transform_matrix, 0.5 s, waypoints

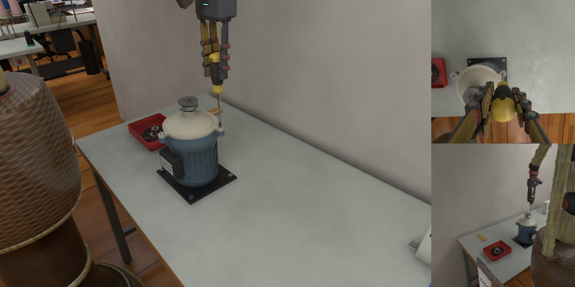R 580 -150 365, -1 0 -100, 23 -97 0, 31. Base. Camera 278 -806 623, 33 76 -55, 90 -43 -5
matrix: 0.973 0.231 -0.008 0.580 0.231 -0.973 -0.001 -0.150 -0.008 -0.001 -1.000 0.365; gripper: 0.031
base: 0.000 0.000 0.000

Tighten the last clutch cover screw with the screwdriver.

matrix: 0.592 -0.806 -0.009 0.579 -0.806 -0.592 0.002 -0.148 -0.007 0.006 -1.000 0.362; gripper: 0.000
